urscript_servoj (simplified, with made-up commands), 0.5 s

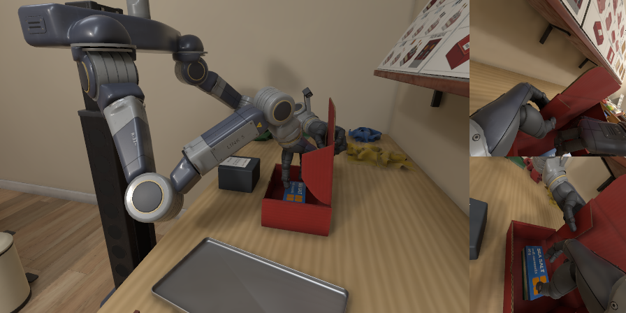R joints 31 45 -52 96 52 -85 -18, 501 -73 87, 0 0 -100, 57 82 0, 51, tips 15 14 125, 24 80 125, 6 80 125, -10 41 66, -21 39 60. L joints 45 58 -83 82 112 -27 21, 580 11 154, -8 -95 -31, -100 9 0, 6, tips 16 -31 123, 23 -51 123, 6 -52 123, -10 -41 61, -21 -40 55. Torso joints 531. Base. Camera 525 -714 378, -27 90 -34, 96 28 -1
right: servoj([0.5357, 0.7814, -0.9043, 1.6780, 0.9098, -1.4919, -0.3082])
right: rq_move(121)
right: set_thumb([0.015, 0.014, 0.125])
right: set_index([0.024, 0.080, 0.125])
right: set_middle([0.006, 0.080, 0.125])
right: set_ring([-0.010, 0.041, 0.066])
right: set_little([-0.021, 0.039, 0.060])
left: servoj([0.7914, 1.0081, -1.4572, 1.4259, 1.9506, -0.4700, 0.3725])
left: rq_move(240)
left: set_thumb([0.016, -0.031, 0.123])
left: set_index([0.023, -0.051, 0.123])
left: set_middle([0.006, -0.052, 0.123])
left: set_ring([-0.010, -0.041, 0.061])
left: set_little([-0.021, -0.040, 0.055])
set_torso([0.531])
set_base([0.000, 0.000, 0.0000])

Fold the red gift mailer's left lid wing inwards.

right: servoj([0.5350, 0.7803, -0.9046, 1.6764, 0.9093, -1.4905, -0.3085])
right: rq_move(120)
right: set_ring([-0.010, 0.040, 0.065])
left: servoj([0.7972, 1.0052, -1.4576, 1.4289, 1.9499, -0.4729, 0.3708])
left: rq_move(255)
left: set_thumb([0.016, -0.047, 0.119])
left: set_index([0.022, -0.043, 0.122])
left: set_middle([0.005, -0.042, 0.121])
left: set_ring([-0.010, -0.042, 0.058])
left: set_little([-0.022, -0.040, 0.053])
set_base([0.000, 0.000, 0.0003])
